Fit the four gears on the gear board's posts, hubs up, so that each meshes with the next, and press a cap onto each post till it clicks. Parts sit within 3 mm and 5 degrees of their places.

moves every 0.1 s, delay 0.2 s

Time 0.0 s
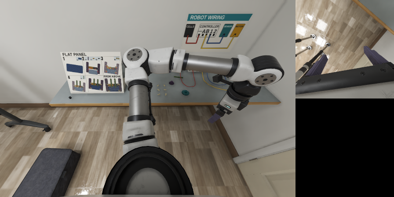C549 R579602314501600507571494571110e492551334

hold
R497500506502502501500
R494501516505505503500
R489502526509508505500
R486502534512511506500
R484502538514512507500
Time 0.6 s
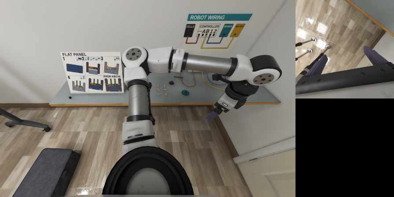C549 R578602318498599512574493567110e491551334

R484502540514513507500
R485502541514513507500
R485502541514513507500
R485501540515512507500
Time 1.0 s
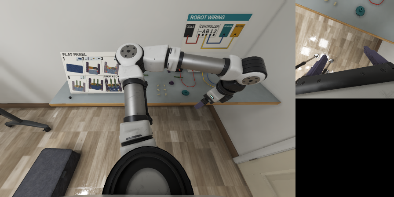C549 R572603334493595531585489552110e487547333

R485501539515512507500
R485501540514513507500
R485501540514513507500e482504497
R486501540514513506500e481515500
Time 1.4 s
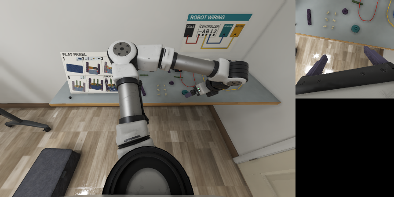C549 R566603350492586551594489534110e482545330

R486501539514512507500e480515500
R486500539514512507500
R487500537514512507500
R489500532512511505500
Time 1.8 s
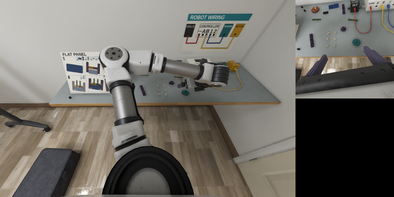C549 R560604366495574567599494515110e474548330

R492500524509508504500
R495500515506505502500
hold
hold
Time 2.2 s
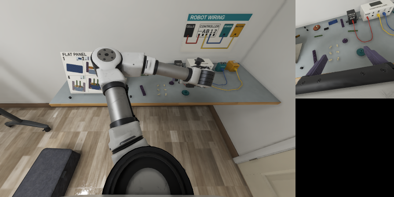C549 R557604378500563578600500501110e468548327

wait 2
R500498500
R500491500e500490500
R500482500e500480500
R500475500e500474500
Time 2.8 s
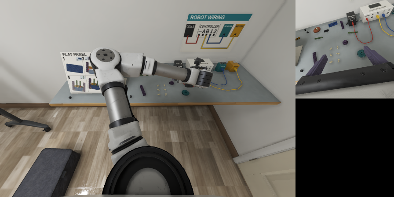C549 R556604379501561579600500499110e467548327

R500472500e500474499
R500473500e500475499
R500475500e500476499
R500479500e500478500
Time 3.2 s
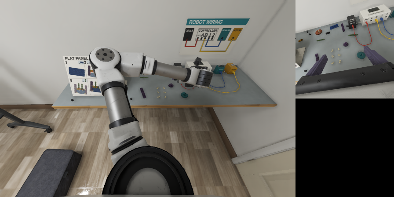C549 R556602379501561579600500499110e467546327

R500482500e500480501
R500489500e501486502
hold
hold
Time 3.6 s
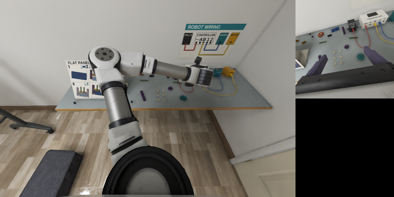C549 R556603379501561579600500500110e467547327

hold
hold
hold
R500500500 B501500500
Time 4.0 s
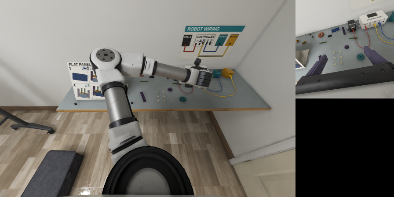C549 R556604379501561579600500499110e467548327

B509500500
B523500500
B540500500
B552499499
B560499499
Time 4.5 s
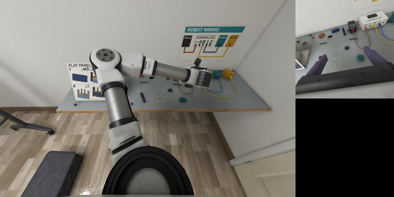C549 R556604379501561579600500499110e467548328

B562499499
B560500500
B552499500
B540499500
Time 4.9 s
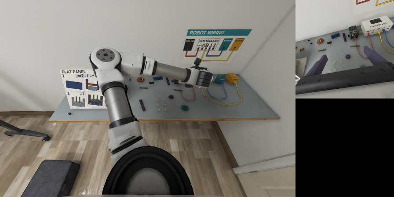C549 R556604379501561579600500499110e467548327

B525500500
hold
hold
hold
